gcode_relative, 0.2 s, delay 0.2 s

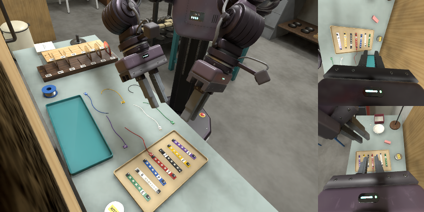R 700 -121 244, 40 53 -74, 80 -61 0, 20. L 732 -43 245, 39 -29 -87, 70 -53 49, 20. Camera 1066 -99 578, -72 -4 -69, -14 99 10

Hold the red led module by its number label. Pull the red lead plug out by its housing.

T1 G91 G1 X0.6 Y0.6 Z-23.3
T2 G91 G1 X-0.3 Y0.0 Z-24.6
